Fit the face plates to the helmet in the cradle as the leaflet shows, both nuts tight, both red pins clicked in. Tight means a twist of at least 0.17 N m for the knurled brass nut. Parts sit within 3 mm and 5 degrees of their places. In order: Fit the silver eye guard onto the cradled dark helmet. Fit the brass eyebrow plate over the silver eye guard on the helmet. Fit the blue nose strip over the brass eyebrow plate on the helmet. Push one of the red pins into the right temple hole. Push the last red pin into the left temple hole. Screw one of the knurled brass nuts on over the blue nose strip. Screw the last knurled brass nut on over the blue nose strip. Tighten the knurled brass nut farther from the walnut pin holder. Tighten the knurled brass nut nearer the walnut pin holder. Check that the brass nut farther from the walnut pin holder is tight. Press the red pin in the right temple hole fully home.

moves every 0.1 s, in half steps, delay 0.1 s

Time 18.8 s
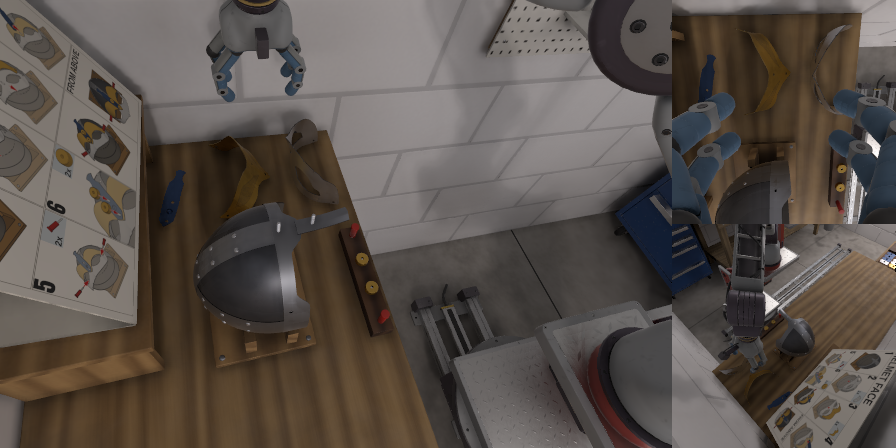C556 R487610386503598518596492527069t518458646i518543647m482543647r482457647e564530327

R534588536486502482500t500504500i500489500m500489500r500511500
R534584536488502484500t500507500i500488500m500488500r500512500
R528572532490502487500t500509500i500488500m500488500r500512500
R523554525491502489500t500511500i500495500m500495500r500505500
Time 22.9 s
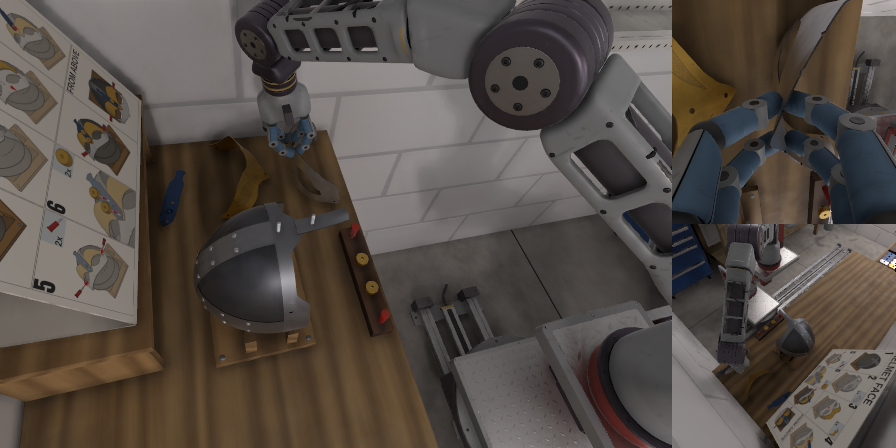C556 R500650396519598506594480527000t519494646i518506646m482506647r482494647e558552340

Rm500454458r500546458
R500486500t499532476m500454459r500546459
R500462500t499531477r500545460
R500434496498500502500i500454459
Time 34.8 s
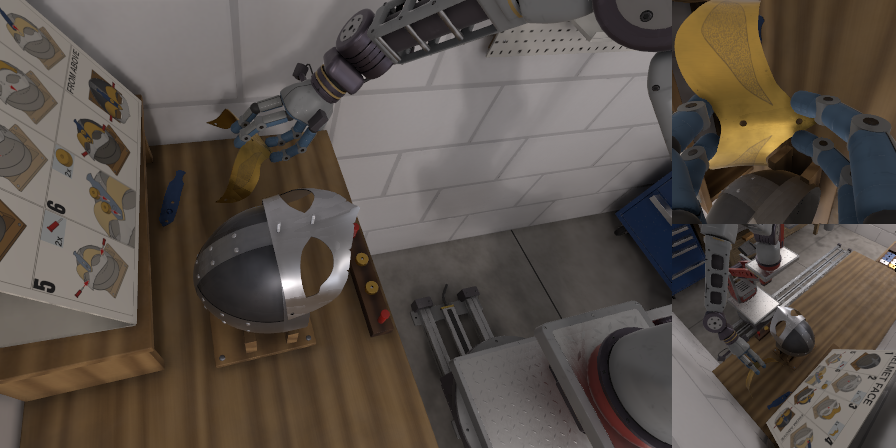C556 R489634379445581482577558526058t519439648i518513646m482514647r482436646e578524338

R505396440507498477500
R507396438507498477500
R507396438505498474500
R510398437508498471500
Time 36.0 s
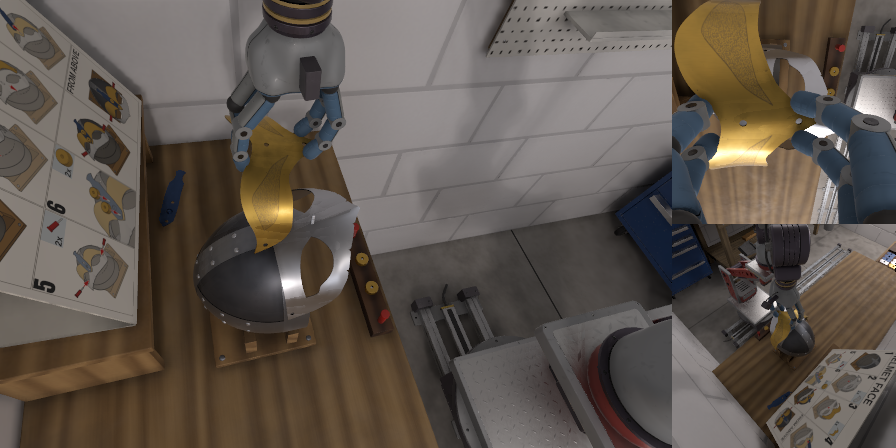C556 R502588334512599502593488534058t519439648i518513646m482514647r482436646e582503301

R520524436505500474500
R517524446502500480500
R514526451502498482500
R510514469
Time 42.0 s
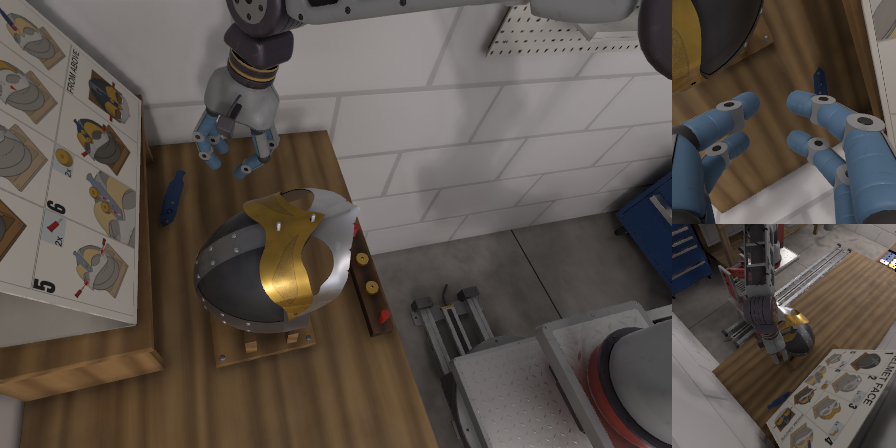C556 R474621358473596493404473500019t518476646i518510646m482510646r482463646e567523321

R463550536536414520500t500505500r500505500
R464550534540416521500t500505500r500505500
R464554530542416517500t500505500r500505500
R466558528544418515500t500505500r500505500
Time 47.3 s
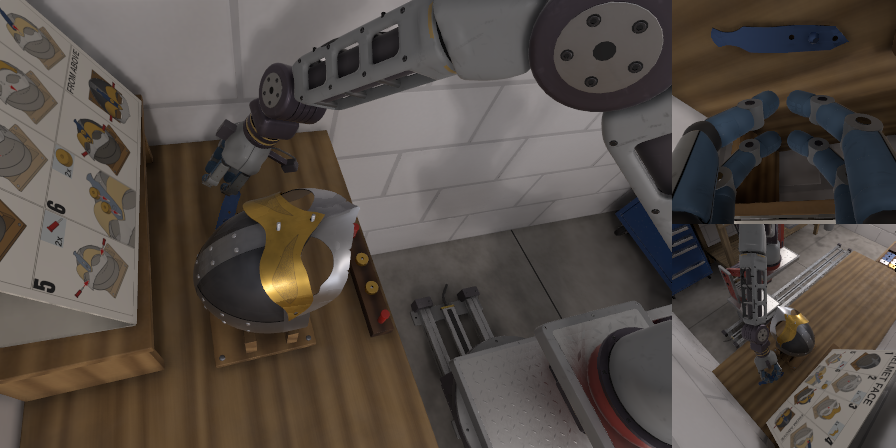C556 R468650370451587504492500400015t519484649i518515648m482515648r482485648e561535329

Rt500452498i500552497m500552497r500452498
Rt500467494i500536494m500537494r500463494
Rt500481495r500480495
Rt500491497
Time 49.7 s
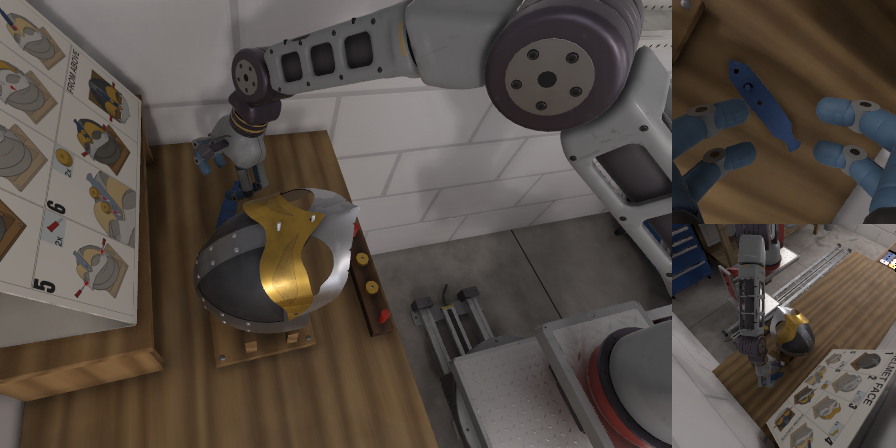C556 R470655371472596493434486574043t519469634i518529630m482529630r482472630e556546332

R500506502478582485500t500502496i500501500
R500504502480584483500t500506497i500493497m500493497r500507497
R500506502482584484500t500500499i500501500m500501500r500499500
R502506500484584484500t500500499i500502501
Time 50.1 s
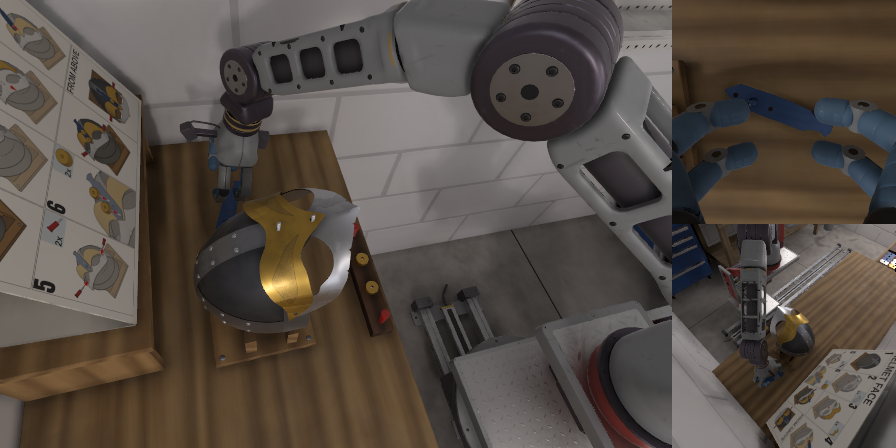C556 R470656371478597493487504599040t519470632i518526629m482526629r482474629e554549332

R502504500486584484500
R500504500488586484500
R500506500490586485500
R500506500492586485500
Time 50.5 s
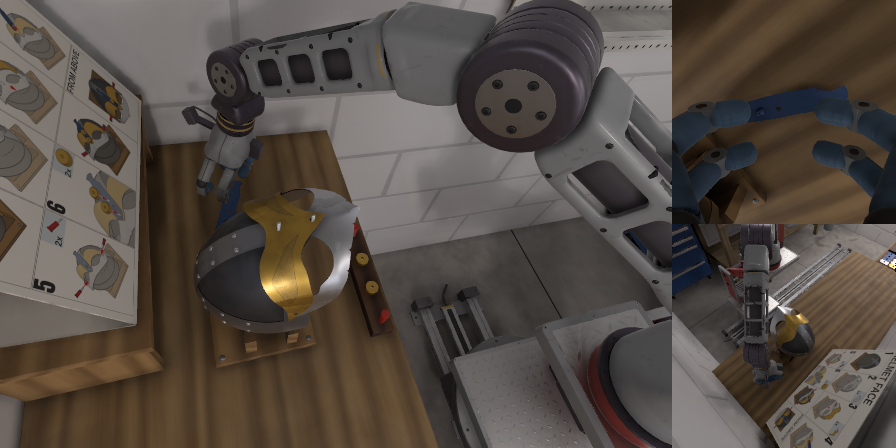C556 R471657371486599495546511588044t519470631i518530631m482530631r482470631e552553331

R500504502495586487500
R502506500495586487500
R502504500497586488500
R500506500499584488500
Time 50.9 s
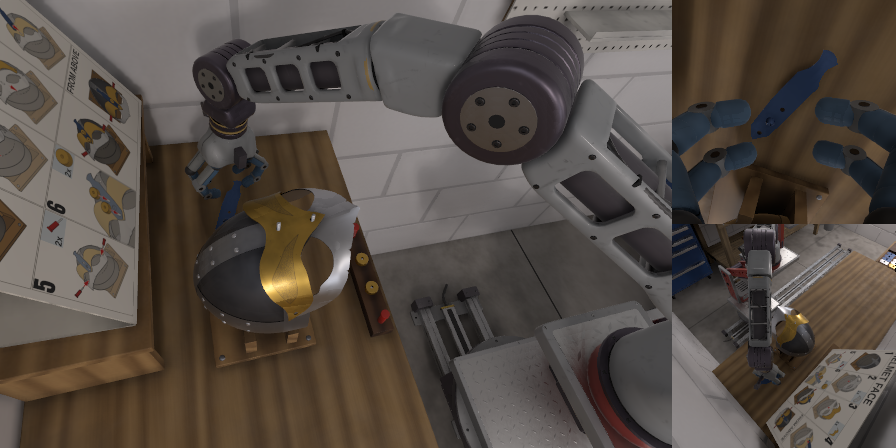C556 R471658372494600498589507545044t519470631i518530631m482530631r482470631e550557330

R500504500501572490500
R500504500501556492500
R500500502501534494500
R500502500
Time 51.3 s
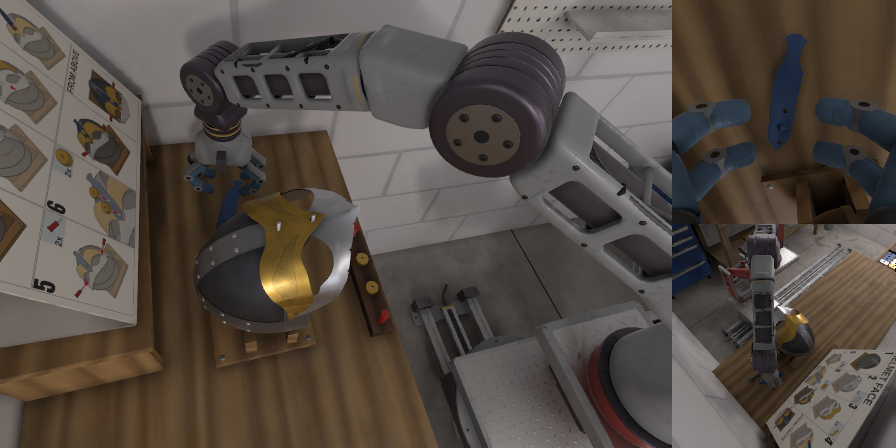C556 R471659372500600500600500500044t519470631i518530631m482530631r482470631e548560330

hold
hold
R500522502500506500500
R500544504498512500500
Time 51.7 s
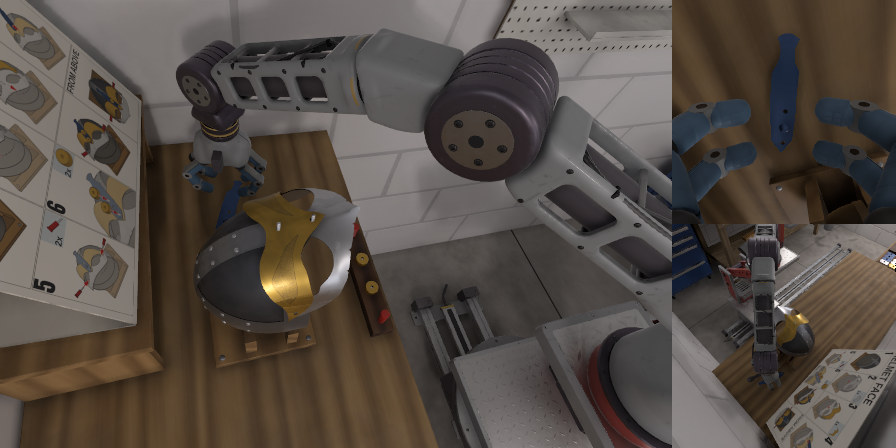C556 R471659372501600500600499497044t519470631i518530631m482530631r482470631e548561330

R502558504498512500500
R502550504500510502500
R500540502502508502500
R500532500
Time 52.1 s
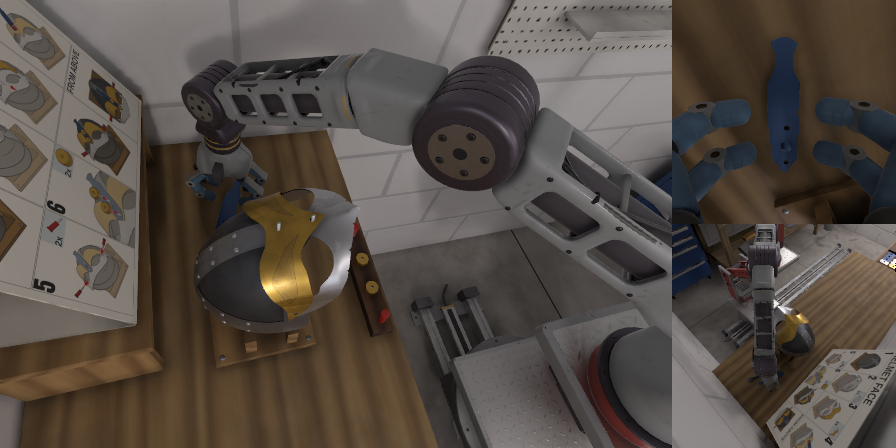C556 R471670373500600500599499488044t519470631i518530631m482530631r482470631e547568331

R500524500500502500500
R500518500
R500518500
R500516500
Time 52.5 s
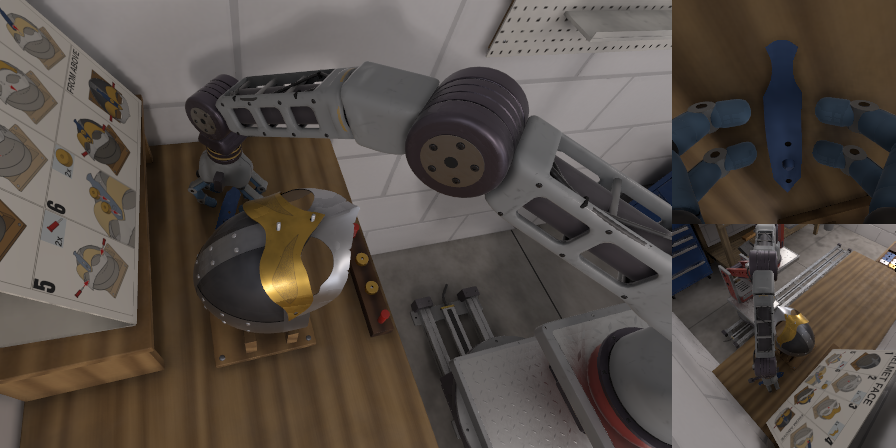C556 R471674373500600500599500487044t519470631i518530631m482530631r482470631e546571331

R500510500
hold
hold
Rt500505500i500496500m500497500r500503500
Rt500507500i500495500m500495500r500505500
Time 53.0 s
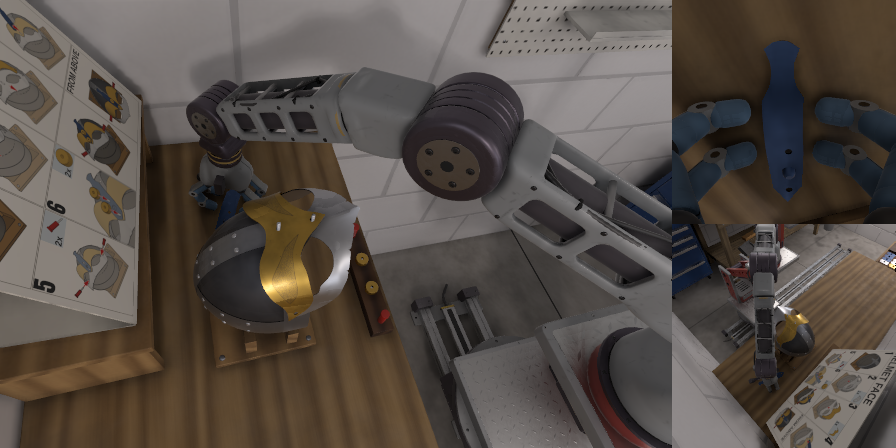C556 R471676373500600500599500487044t519470631i518530631m482530631r482470631e546572331

Ri500495500m500495500r500505500
Ri500495500m500495500r500505500
Rt500501500i500495500m500495500r500505500
Rt500501500i500495500m500495500r500505500
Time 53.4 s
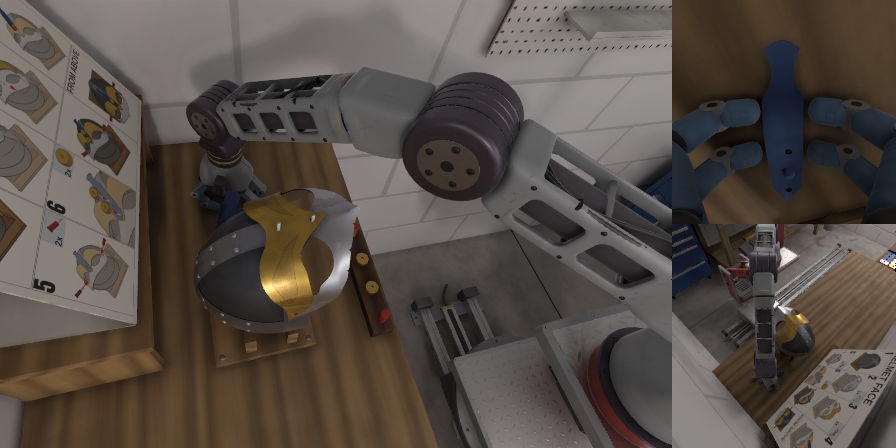C556 R471676373500600500599500487031t519477631i518523631m482524631r482476630e546572331

Rt500502500i500495500m500495500r500505500
Rt500503500i500495500m500495500r500505500
Rt500504500i500499500m500499500r500501500
R500502500t500499499i500499499m500499499
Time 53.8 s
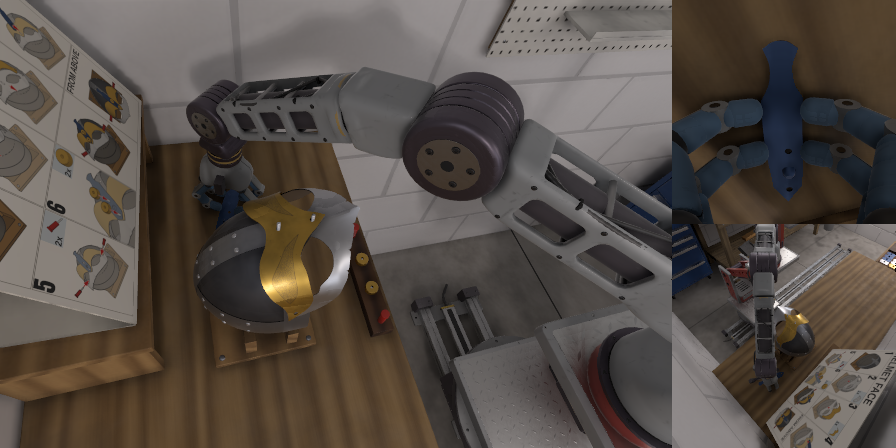C556 R471676373500600500599500487025t519478630i518519631m482520631r482480631e546572331

Rt500501499i500495498m500495498r500505498
Rt500502498i500493497m500493497r500506497
Ri500494498
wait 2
R500494500
R500486500
R500480500
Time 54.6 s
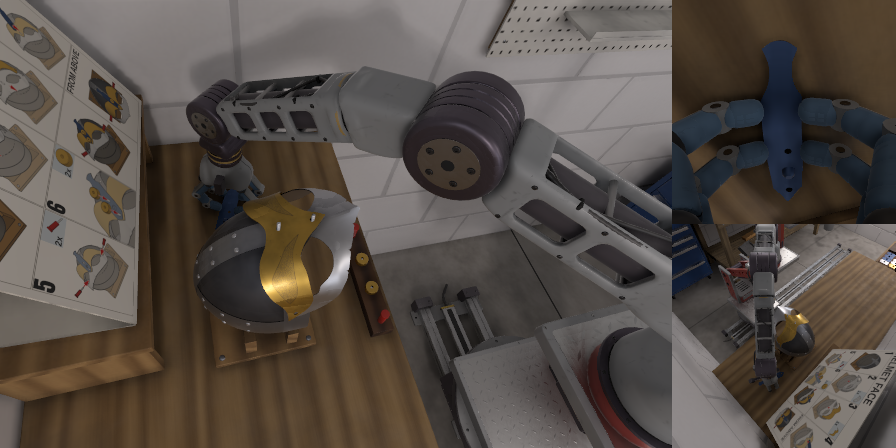C556 R472675373500600500599500487023t519479630i518518630m482520631r482479631e546571331

R500480500
R504472502
R508458501
R508438497500494500500
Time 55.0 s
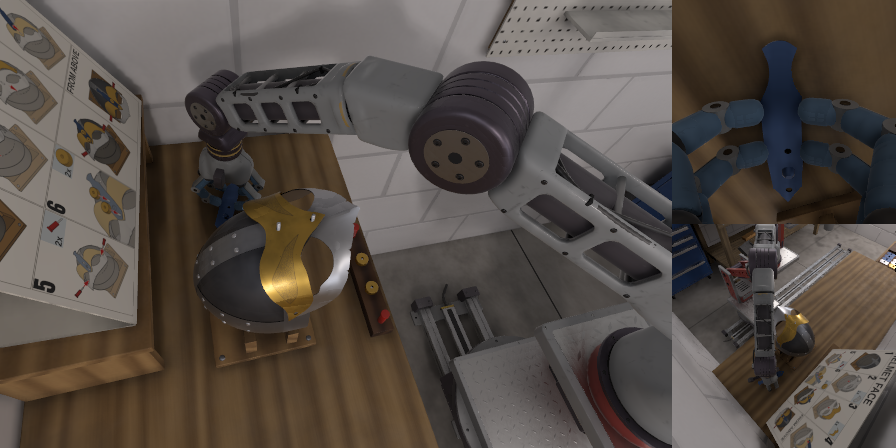C556 R472669373500600500599500487023t519479630i518518630m482520631r482479631e547566331

R507422491500484498500
R504406480500474498500
R501396472498464498500
R500392466498458496500
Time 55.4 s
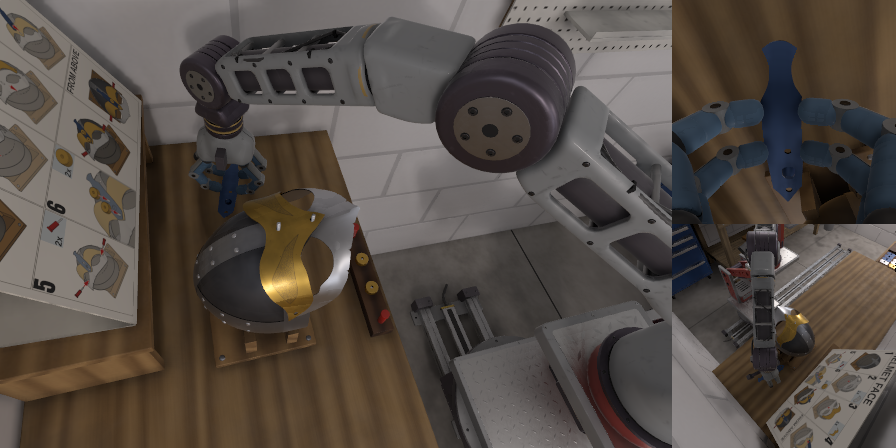C556 R473651369501600500600499504023t519479630i518518630m482520631r482479631e550553328

R500392466498456496500
R503396462498454496500
R507402463498454496500
R507410463498454496500
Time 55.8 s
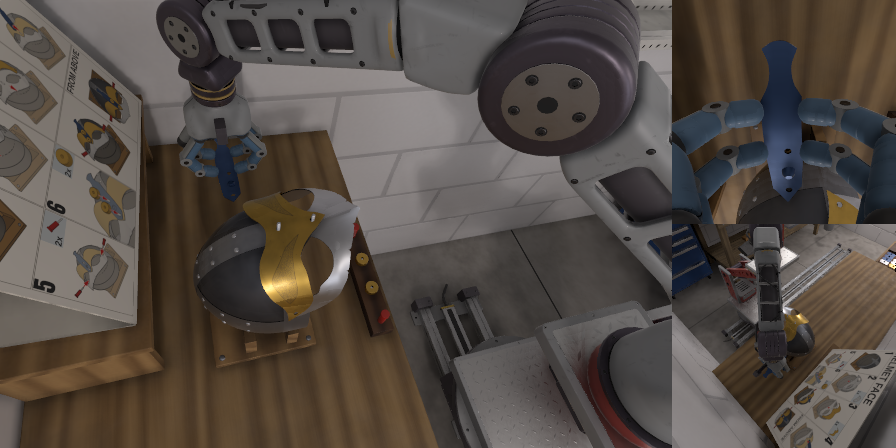C556 R474629362504600500593496536023t519479630i518518630m482520631r482479631e553541322

R507416463498452496500
R509426463498452496500
R511434463498454498500
R512442463498454498500
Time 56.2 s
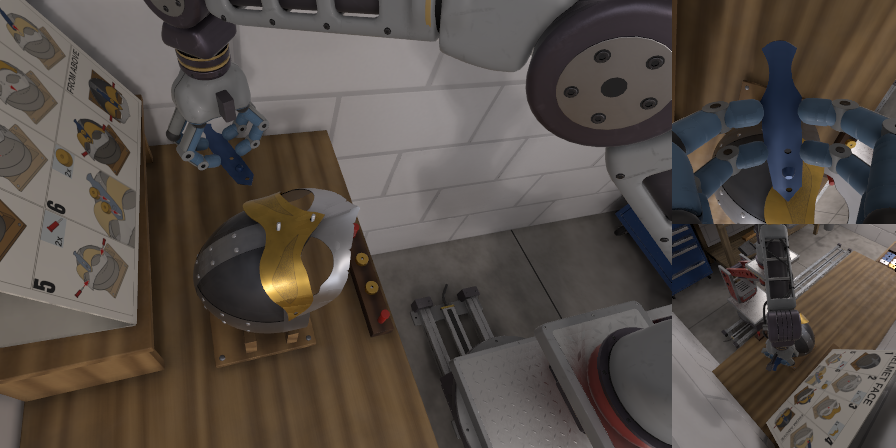C556 R475613354506600501576495565023t519479630i518518630m482520631r482479631e557532316

R513450461498454496500
R515458461497454496500
R517466462497454496500
R519474462497454496500
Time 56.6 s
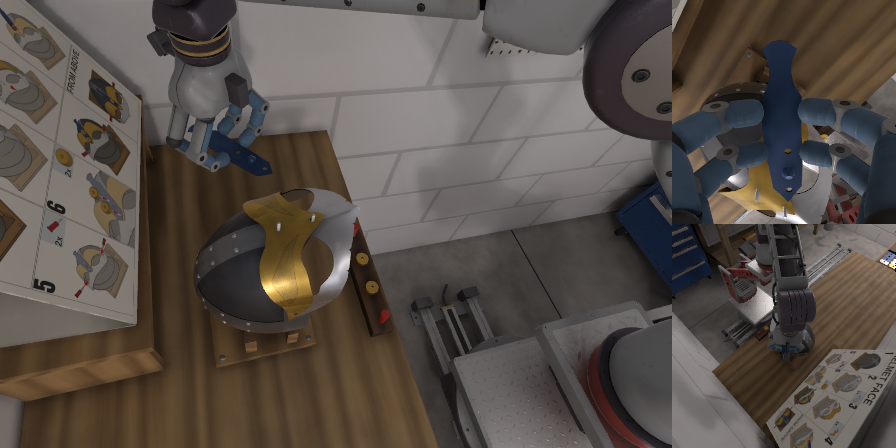C556 R479604346508600501550495586023t519479630i518518630m482520631r482479631e560525311

R519480462497454496500
R521488462497454496500
R523496460497454496500
R525506459497454496500
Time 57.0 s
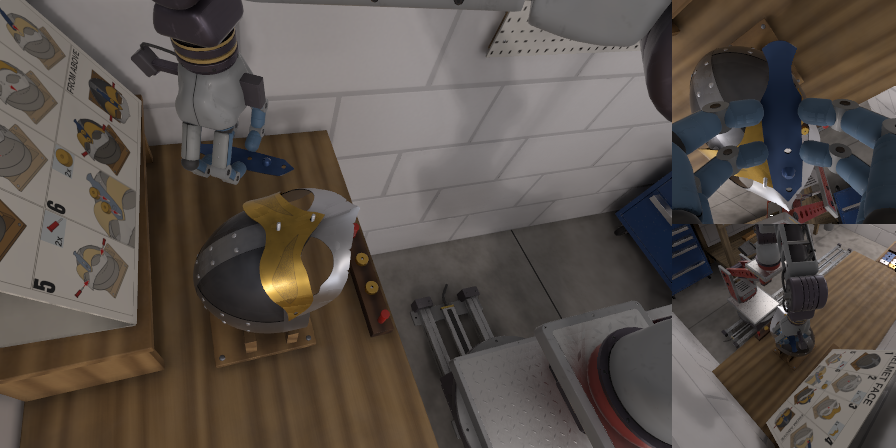C556 R483601338511599502519496598023t519479630i518518630m482520631r482479631e564519306

R527514461497454496500
R527520459497454496500
R527524461497456496500
R524524467497462496500
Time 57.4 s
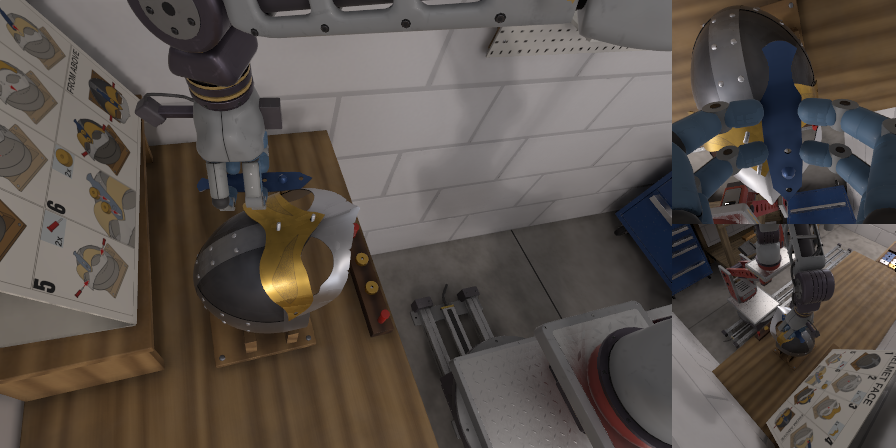C556 R488605330513599503486499599023t519479630i518518630m482520631r482479631e567514302

R519520474496470498500
R512510485498484500500
hold
hold
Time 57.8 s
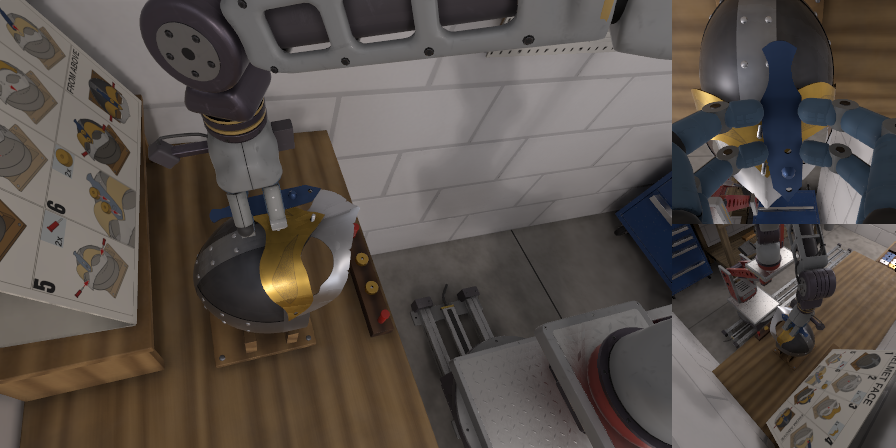C556 R491608327513599504473500596023t519479630i518518630m482520631r482479631e569512300

hold
R504502486
R507504473502500502500
R508506469
R507510475502502502500
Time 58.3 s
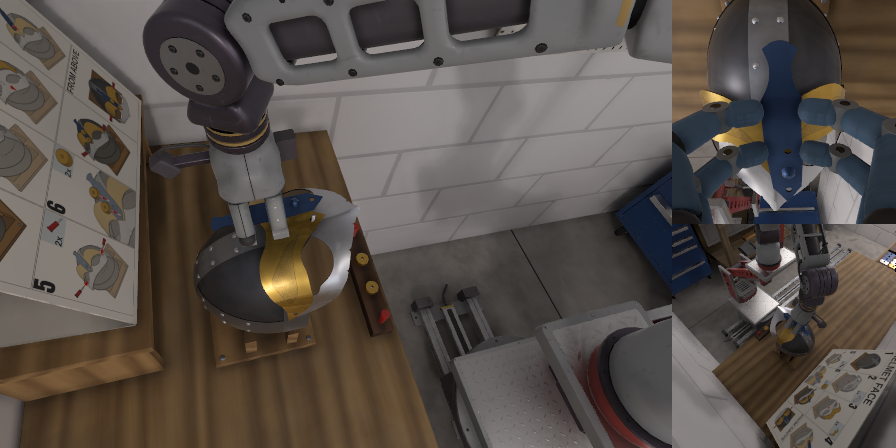C556 R492608322512599504473499596023t519479630i518518630m482520631r482479631e570511298

R504516486
R503516494
R500514500
R500512500
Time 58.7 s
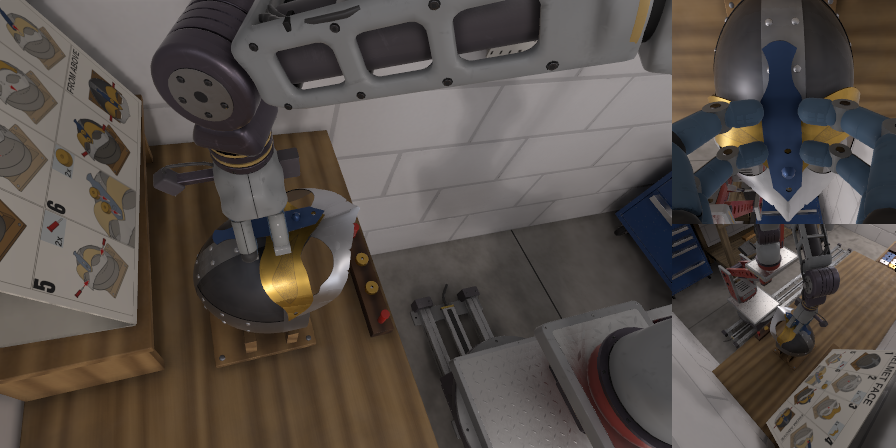C556 R493611321512599505474499596023t519479630i518518630m482520631r482479631e570511297

R500510500t500502500r500507496
R500510500
R500512500
R500516500
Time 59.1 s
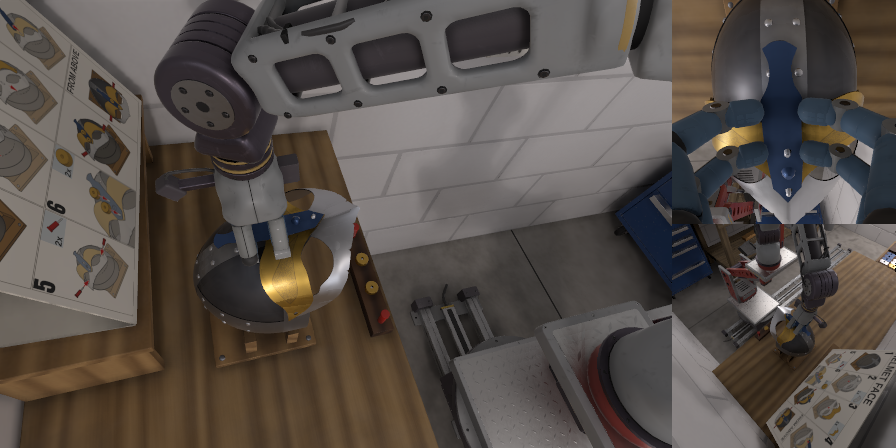C556 R493614321512599505474499596023t519479630i518518631m482520631r482479631e569511297

hold
R500504500
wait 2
Rt500501500i500497498m500495498r500506498
Ri500499499m500498499r500502499
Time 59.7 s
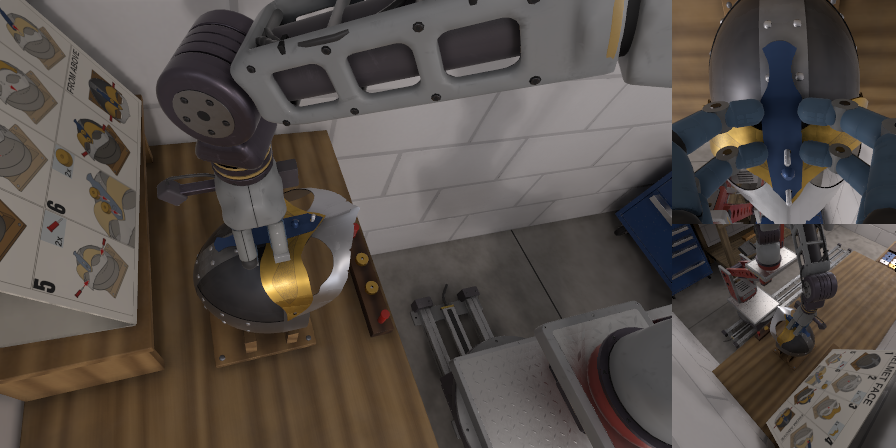C556 R493615321512599505474499596023t519479630i518518631m482520631r482479631e569512297

Rt500499500i500501500m500501500r500499500
hold
Rt500498500i500501500r500499500
Ri500502500m500502500r500498500
